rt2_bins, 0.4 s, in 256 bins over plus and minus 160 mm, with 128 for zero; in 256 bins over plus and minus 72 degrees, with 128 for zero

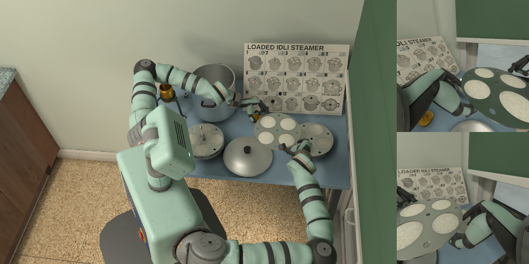R 534 68 178, -12 70 -71, 98 18 2, 28, tips 12 11 104, 12 68 106, 5 37 62. L 502 229 179, 16 -68 -71, -98 -21 -2, 28, tips 12 -11 104, 13 -68 105, 5 -36 62. Base. Camera -10 -649 1412, 17 60 -78, 90 -41 -12

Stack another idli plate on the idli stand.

0 128 128 128 128 128 128 166 129 128 129 128 128 128 128 128 128 128 128 128 128 128 128 167 129 128 128 128 128 127 128 128 128 125 130 128
